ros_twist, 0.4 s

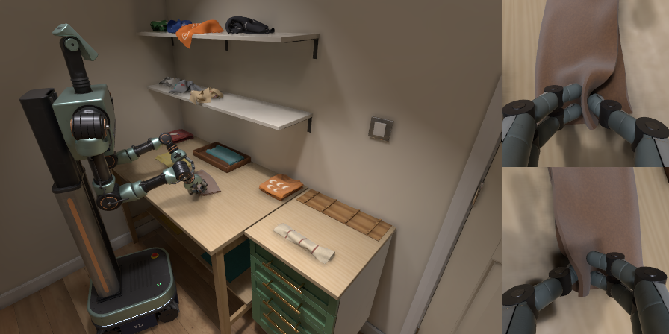R 457 -106 27, 38 44 -81, 90 2 43, 3, tips 0 -10 144, 12 9 145, -12 10 146. L 447 96 34, 41 -48 -77, -90 -9 -42, 4, tips 0 11 145, 12 -11 146, -12 -11 146. Base. Camera 259 -1335 816, 32 82 -48, 92 -38 -3

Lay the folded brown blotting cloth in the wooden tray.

right_twist: {linear: {x: 0.000, y: 0.000, z: 0.000}, angular: {x: 0.00, y: 0.00, z: 0.00}}
right_gripper: {position: 0.000}
right_thumb: {thumb_x: 0.000, thumb_y: 0.000, thumb_z: 0.000}
right_index: {index_x: 0.000, index_y: 0.000, index_z: 0.000}
right_middle: {middle_x: 0.000, middle_y: 0.000, middle_z: 0.000}
left_twist: {linear: {x: -0.016, y: -0.011, z: -0.015}, angular: {x: -0.10, y: 0.20, z: 0.02}}
left_gripper: {position: 0.000}
left_thumb: {thumb_x: 0.000, thumb_y: 0.006, thumb_z: 0.002}
left_index: {index_x: 0.000, index_y: -0.003, index_z: 0.001}
left_middle: {middle_x: 0.000, middle_y: -0.006, middle_z: 0.002}
cmd_vel: {linear: {x: 0.000, y: 0.000}, angular: {z: 0.000}}
